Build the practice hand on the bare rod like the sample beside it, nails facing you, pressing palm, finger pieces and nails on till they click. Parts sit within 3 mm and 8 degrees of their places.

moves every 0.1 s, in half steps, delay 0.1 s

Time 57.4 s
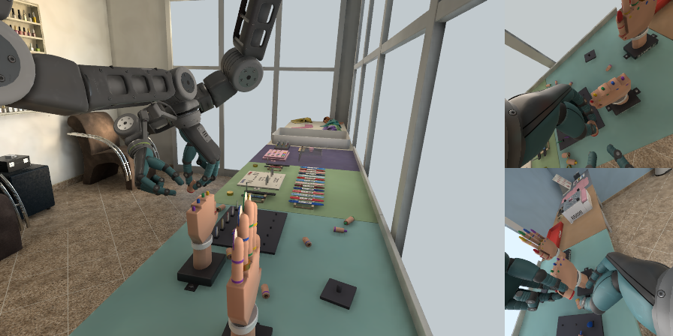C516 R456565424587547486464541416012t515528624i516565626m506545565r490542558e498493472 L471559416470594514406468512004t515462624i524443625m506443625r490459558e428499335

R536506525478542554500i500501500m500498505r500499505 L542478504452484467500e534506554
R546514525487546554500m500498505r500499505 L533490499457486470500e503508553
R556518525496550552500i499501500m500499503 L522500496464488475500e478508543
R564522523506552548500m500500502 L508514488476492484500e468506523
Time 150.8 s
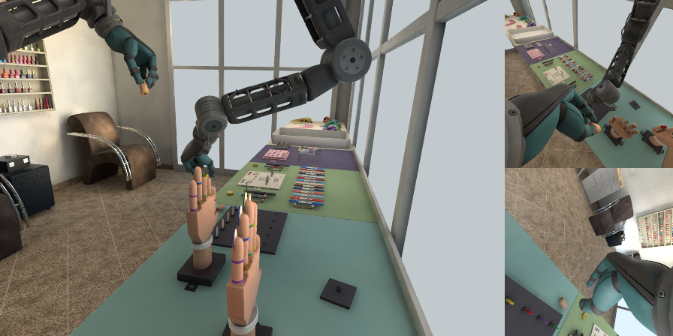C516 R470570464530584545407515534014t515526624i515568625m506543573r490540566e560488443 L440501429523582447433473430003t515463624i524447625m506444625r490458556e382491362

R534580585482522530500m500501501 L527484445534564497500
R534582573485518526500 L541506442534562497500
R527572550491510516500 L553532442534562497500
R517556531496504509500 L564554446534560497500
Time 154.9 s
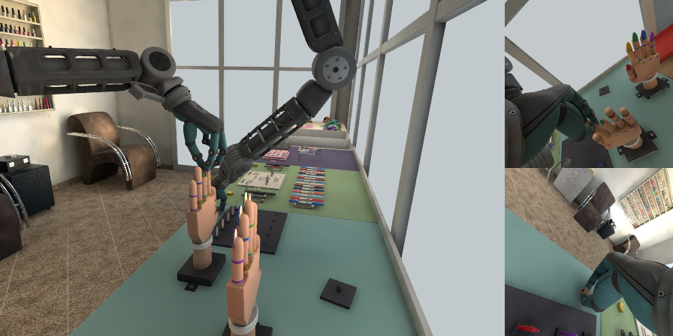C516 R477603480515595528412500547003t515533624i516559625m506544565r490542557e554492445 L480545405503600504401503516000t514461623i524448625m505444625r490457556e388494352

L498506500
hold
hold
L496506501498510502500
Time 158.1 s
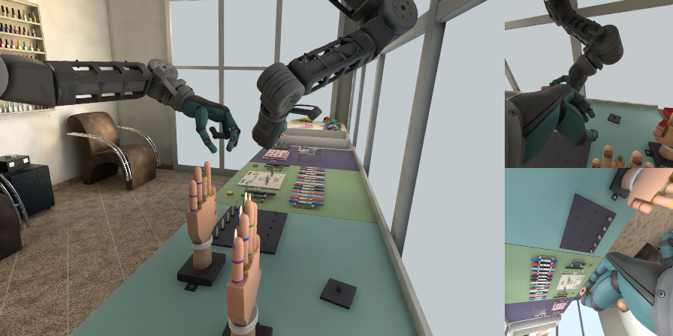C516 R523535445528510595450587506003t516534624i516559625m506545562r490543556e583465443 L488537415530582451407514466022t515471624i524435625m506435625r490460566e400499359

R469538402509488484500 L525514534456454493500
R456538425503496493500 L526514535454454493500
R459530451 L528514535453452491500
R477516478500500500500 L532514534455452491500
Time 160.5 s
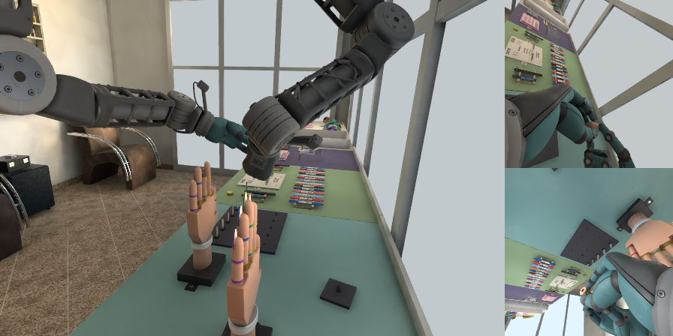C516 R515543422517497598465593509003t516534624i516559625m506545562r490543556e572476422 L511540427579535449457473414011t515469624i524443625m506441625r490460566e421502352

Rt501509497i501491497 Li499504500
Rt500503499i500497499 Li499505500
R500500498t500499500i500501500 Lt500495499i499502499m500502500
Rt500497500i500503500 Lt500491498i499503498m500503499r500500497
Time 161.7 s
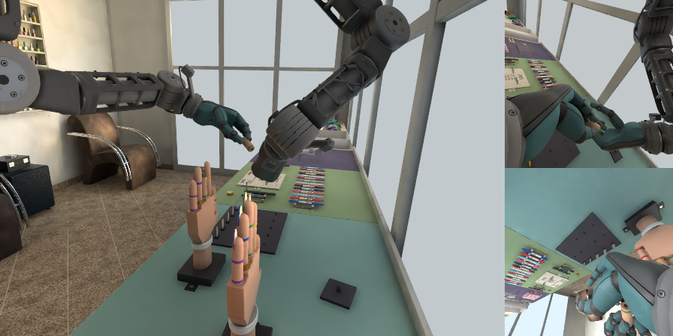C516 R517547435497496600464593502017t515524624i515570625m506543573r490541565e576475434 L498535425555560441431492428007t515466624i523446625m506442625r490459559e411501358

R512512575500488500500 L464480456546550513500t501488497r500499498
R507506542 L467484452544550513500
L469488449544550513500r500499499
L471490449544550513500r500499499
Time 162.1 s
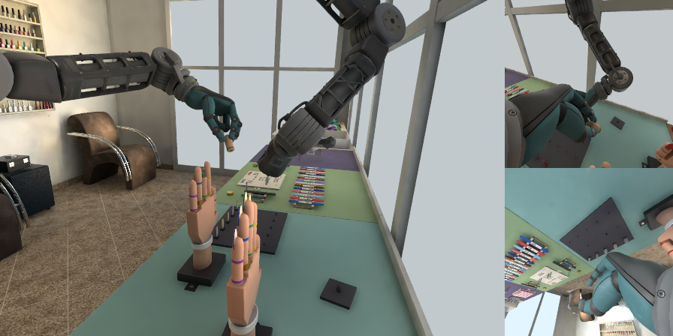C516 R519549449489496599464593500017t515524624i515570625m506543574r490540566e579470448 L490531416526583451409504458007t515466624i524447625m506442625r490458557e400499361

L471494451544550513500
L474500452544550513500
L476506452543548511500
L479514457539544510500
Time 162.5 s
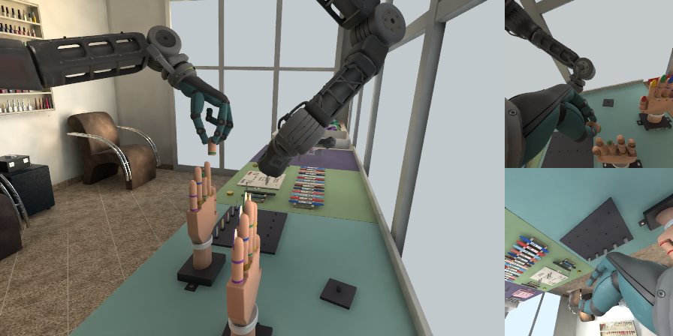C516 R519549449490496599464593500017t515524624i515570625m506543574r490540566e579470448 L483531406503597477400502496007t515466624i524446625m506442625r490457556e391496361

L485522466535540511500t501491497i499505498
L492530481524528509500t501492498m500506497
L498532492513516503500t501493498i499504499
L500522498506508501500
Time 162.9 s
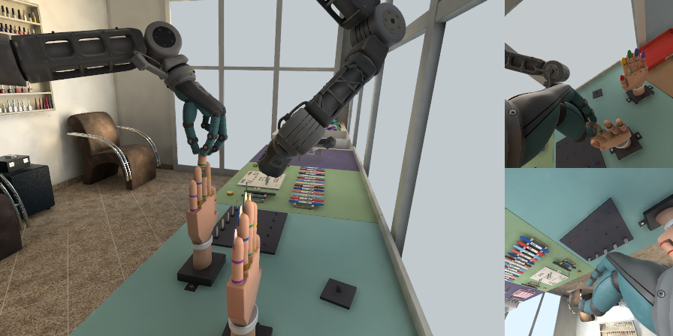C516 R519549448490496599464593500017t515524624i515570625m506543574r490540566e579470448 L480537400493600500402493521007t515466624i524447625m506442625r490457556e385493360

hold
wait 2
Rt500499500i500501500
Rt499492502i499510502
Rt499479502i499523501
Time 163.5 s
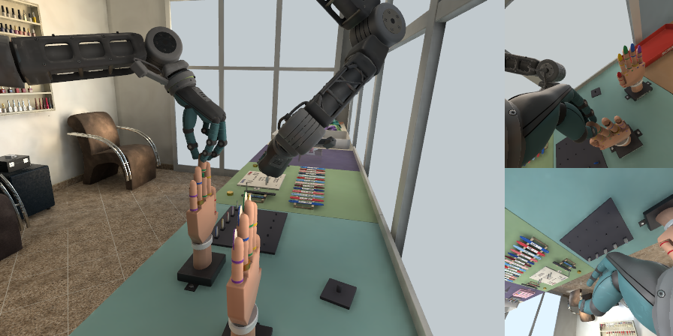C516 R519549448490496599464593500018t515523624i515571626m506543574r490540566e579470448 L479539400493600502403493523007t515466624i524447625m506442625r490457556e385493360

Rt500470500i500530499
Rt501472497i501525496
hold
hold
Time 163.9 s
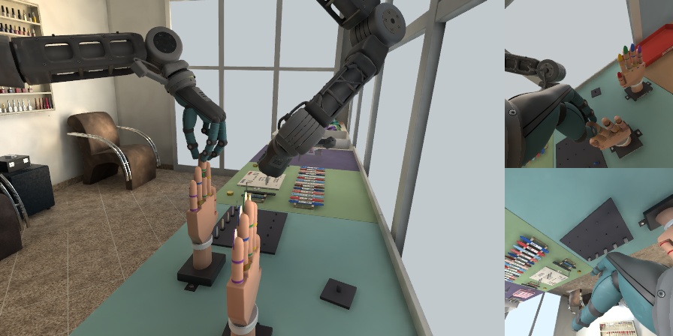C516 R519549448490496599464593500065t515492624i515601625m506543574r490540566e579470448 L479539400493600502403493523007t515466624i524447625m506442625r490457556e385493360

hold
hold
R494508501496502509500t500511501i500489500 L500500500500490500500
R488514502490504519500 L500500500500480498500
R480520504483506526500t500513500i500490499 L498500498501474496500
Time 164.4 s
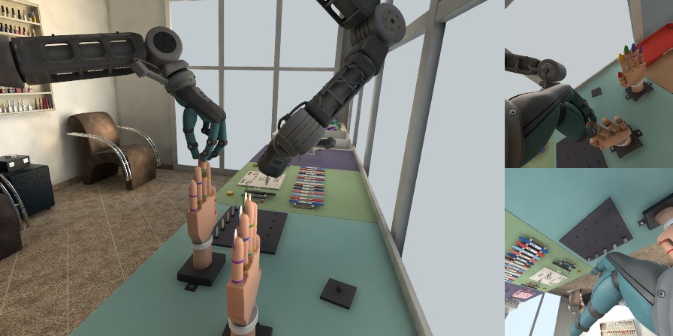C516 R518550449490497599461592499066t515490624i515600626m506543574r490540566e579470448 L480539401493600502402493520007t515466624i524447625m506442625r490457556e385493359

R477522505480510531500t500510496i500490488 L498500500503470495500
R475524505476512534500t500512489i501488482 L498500500503466495500
R473524506473512536500t500513483i501490484 L500498498501466494500
R473524508471512537500t500510486i501491492 L500500500501468494500
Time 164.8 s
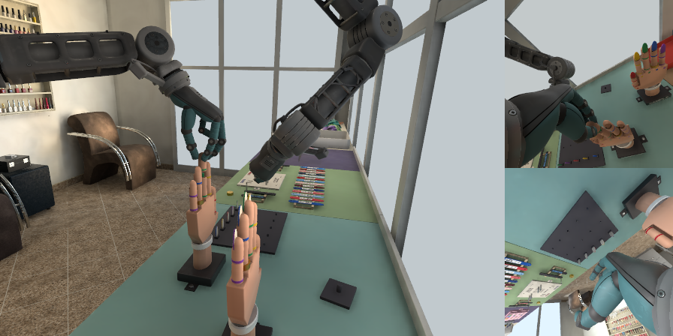C516 R514555449496511599442580489040t516507620i516581615m506543574r490540566e578471450 L479539400496600502400496498007t515466624i524447625m506442625r490457556e385492350

R471524508471514537500t501512492i501490499 L498500500503468495500
R473524508469514535500t501510497i501488500 L500500500502472498500
R473524508466514534500t501512499i501489500 L500500500502480498500
R473524510466514532500t501508500i501495500
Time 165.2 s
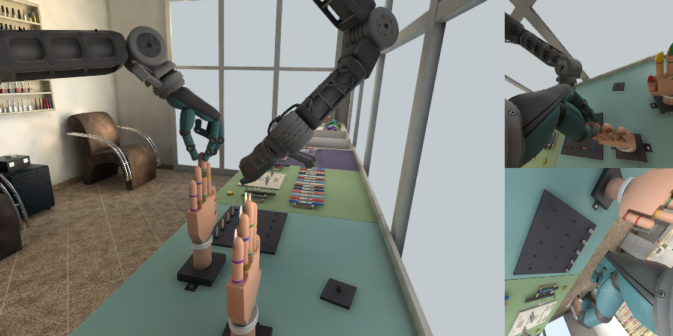C516 R508561451500532595421558481019t517522607i517569608m506543574r490540566e578471454 L479539400499600502403499474007t515466624i524447625m506442625r490457556e386491340

R473524508466516532500i501497500
R473526510465518530500t500503500 L500500500500500500500
R474526512465518528500t499496499i500496499m500500499
R473526510463518526500t500499500i500499500m500501500
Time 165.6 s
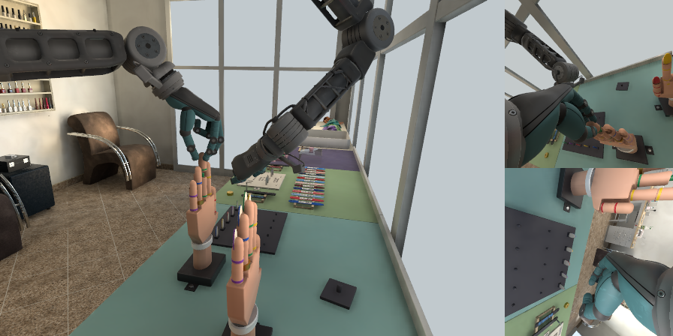C516 R502568452501556583407532480008t517530607i518563608m506543574r490540566e577470458 L479539400500600502404500470007t515466624i524447625m506442625r490457556e386491338

R473528510462518524500t501500500i500499500
R474530512462520522500t501504499i500497499m500500499r500500499
R474530512462522522500t500500499i499500500m500500501r500500501e488506519
R476532511461524520500t500502500i500501500
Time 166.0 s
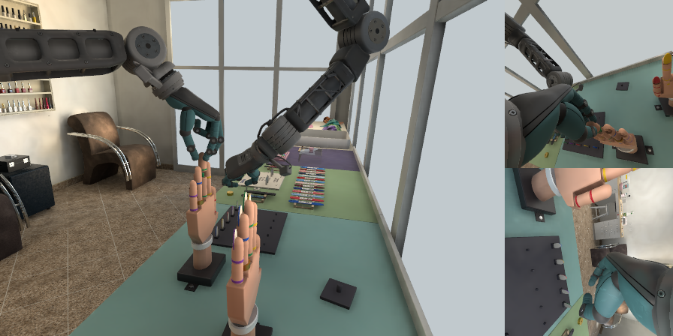C516 R496575454499577564401509488007t518530606i518561608m506544574r490540565e575471462 L479539400500600502404500470007t515466624i524447625m506442625r490457556e386491338

R476534513461524516500r500500501
R476536511460526514500
R476536513462528514500
R482538512468526511500
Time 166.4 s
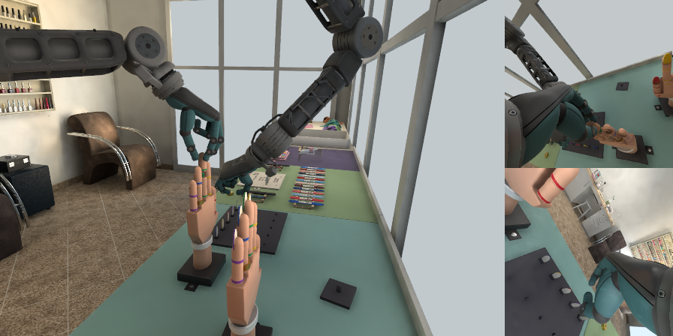C516 R490583455498592539400495506006t518532606i518562608m506544575r490540566e572473464 L479539400500600502404500470007t515466624i524447625m506442625r490457556e386491338

R486538513473524508500 Lt500492498i499503499
R492534510480516504500
R497530507488510502500
R501518504
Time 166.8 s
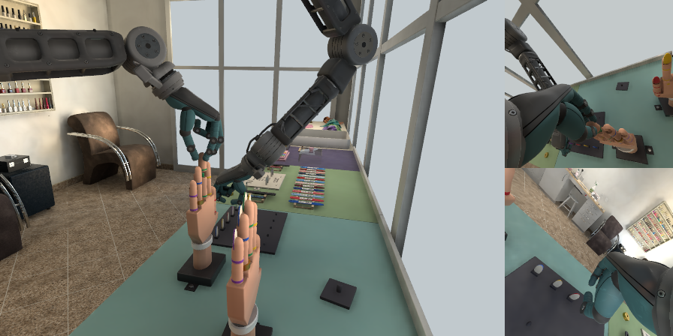C516 R487591457497598520403492524006t518532606i518562608m506544575r490540566e569477463 L479539400500600502404500470007t515466624i524446626m506442625r490457556e386491338

R500506500
hold
hold
R500512498 L500500498500508502500
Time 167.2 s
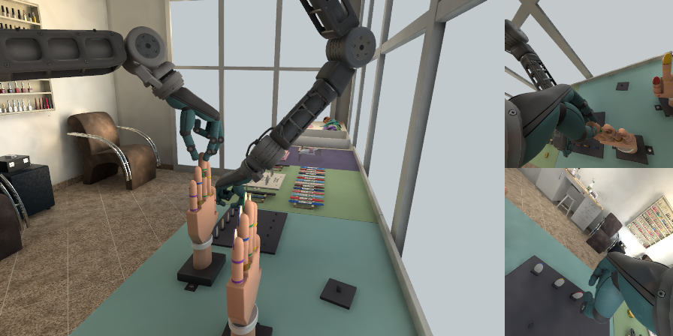C516 R487593458497598518404492527006t518532606i518562608m506544575r490540566e568478462 L479539400500600502404500470007t515466624i524446626m506442625r490457556e386491338

R498526498 L502500498500518502500
R498530500 L502500500503526504500
R498526502t500505500i500495500 L502500500503530504500
R500518502 L502500500501528504500
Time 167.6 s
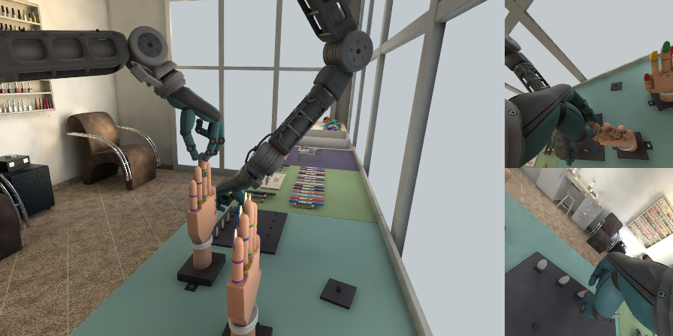C516 R487598457497598518404492526005t518532606i518562608m506544575r490540566e566481460 L479539400498600504401499485007t515466624i524446626m506442625r490457556e385491343

R498508500 L500500500501520504500
Ri501495500 L500500500500510502500
R500500500t500501500i501495500 L502500498500504500500
Rt500501500i501495500
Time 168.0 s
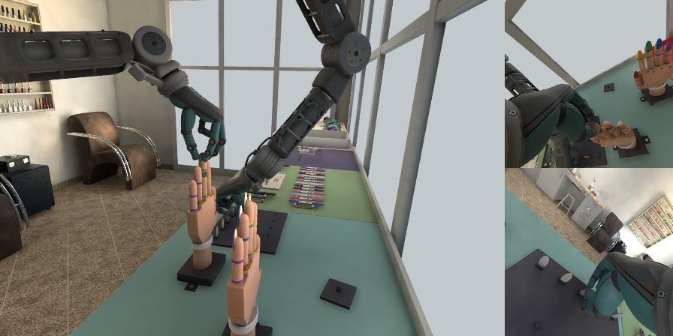C516 R487600458497598518404492526000t518537606i519555608m507544575r490540566e564482459 L480539400496600505400497497007t515466624i524446626m506442625r490457556e384492348

Rt500499500i500499500
Rt500502498i500497498m500500498r500500498
Rt501505497i501495497m500500497r500500497
Rt501507496i501493496m500500497 L500500500500498500500
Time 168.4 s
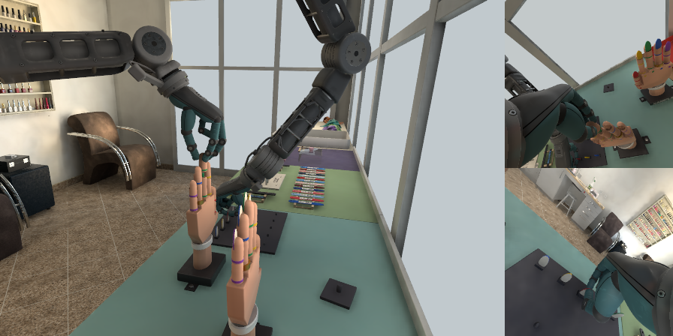C516 R487600458497598518404492526000t518537606i519552607m507544574r490540565e564482459 L480539400497600505400497498007t515466624i524446626m506442625r490457556e384492348

Rt501506497m500500497r500500497 L500500502498490498500
Rm500500497r500500497 L498500502498480498500
Rm500500497 L498502502498474498500
Rm500500497r500500497 L498502500498472498500
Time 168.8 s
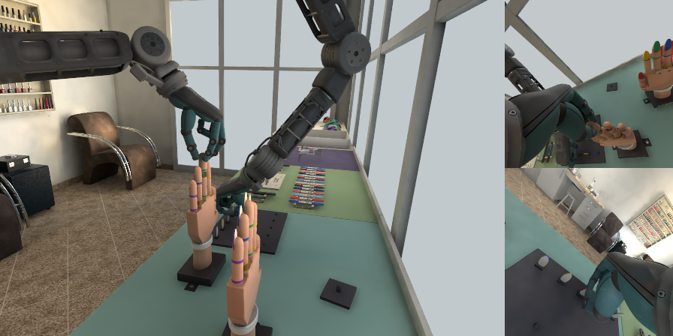C516 R487600458497598518404492526000t518538605i519551607m507544570r490540561e564482459 L480539400497600503401497487007t515466624i524446626m506442625r490457556e384492346

Rm500500497 L500504500500478498500
L500506500500488500500
Rm500500497r500501497 L500508502
L500510502
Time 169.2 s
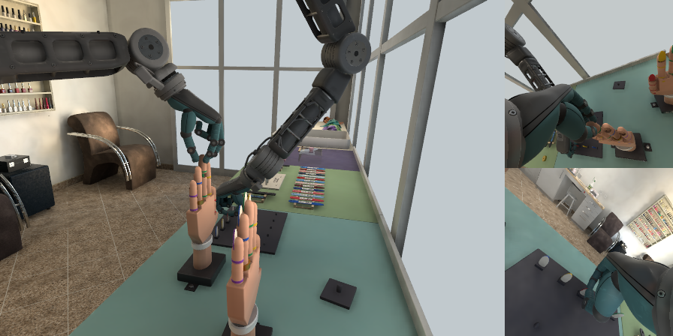C516 R487600458497598518404492526000t518538605i519551607m507544567r490541559e564482459 L479540400497600502403498474007t515466624i524446626m506442625r490457556e386492340

Rm500500497
Rm500501498r500501499 Lt500491497m500506496
L498504498t500490496i499504498m500507496
Lt500488496m500508496
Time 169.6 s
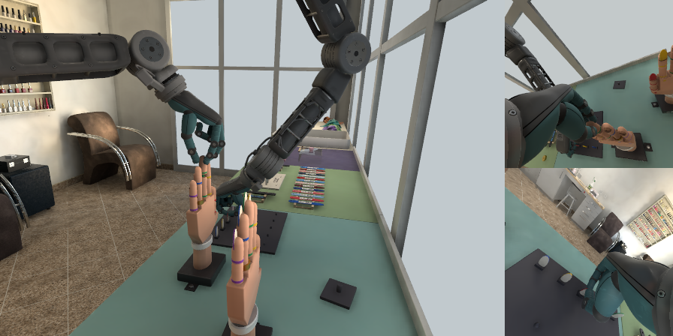C516 R487600458497598518404492526000t518538605i519551607m507545563r490542556e564482459 L480540401497600502403498474007t515466624i524447626m506442625r490457556e386492341

L500504498500498500500t500485495i499506497m499510495
L500506498502494500500t502478492i498509496m499513493
L499508496504490501500
L497508496502492502500t503478492m499514493
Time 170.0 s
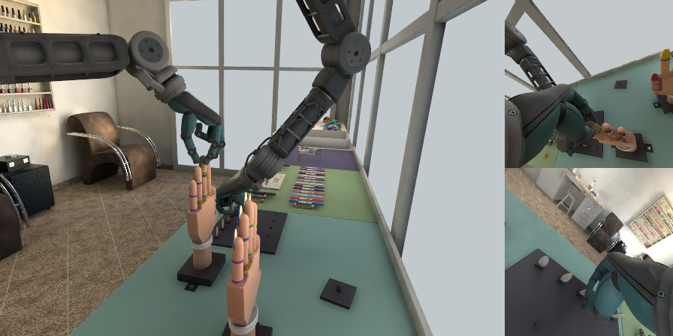C516 R487600458497598518404492526000t518538605i519551607m507545563r490542556e564482459 L480541400498600503404499471006t514465624i524447625m506442625r490457556e386491339

L493510497
L493516497
L493520497
L491526496
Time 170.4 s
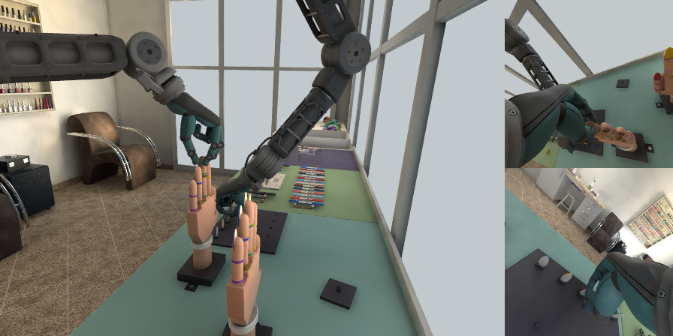C516 R487600458497598518404492526000t518538605i519551607m507545563r490542556e564482459 L479541400498600504405499469005t514465624i524447625m504443624r490457556e386491337

L489528496
L489526496t503478492i497511496m501510496
L491524498
L494518499
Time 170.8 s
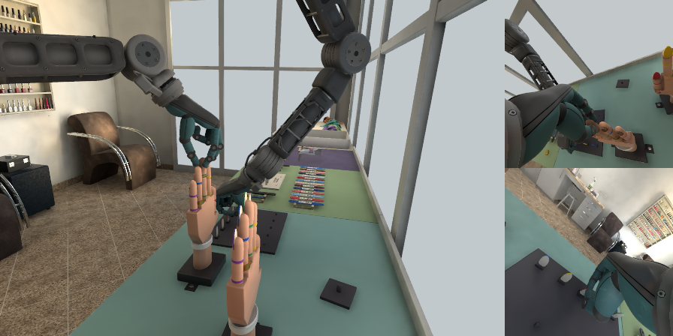C516 R487600458497598518404492526000t518538605i519551607m507545563r490542556e564482459 L479542400498600504405500469004t515464623i524446625m504442625r490457556e386490336

L498510500
L498508502
L498508500500500502500
hold
